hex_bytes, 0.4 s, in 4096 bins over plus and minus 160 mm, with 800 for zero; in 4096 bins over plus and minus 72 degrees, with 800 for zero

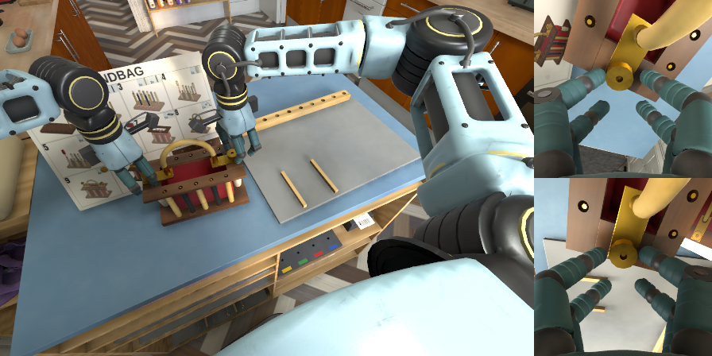R -65 412 383, 0 100 0, -58 0 82, 30, tips 18 -23 131, 19 23 131, -19 20 131, -19 -20 130. L -273 412 297, -1 100 1, 71 1 -70, 31, tips 18 24 131, 19 -24 131, -19 -22 131, -19 22 131. Base. Head -31 54. Camera 559, 0 81 59, 100 0 0

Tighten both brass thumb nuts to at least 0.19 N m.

81A86E7FB807807516BBD80080080080080080080080F8018007EC80281F8768097FC7FD4A4B99800800800800800800800800800800800800800800800800800
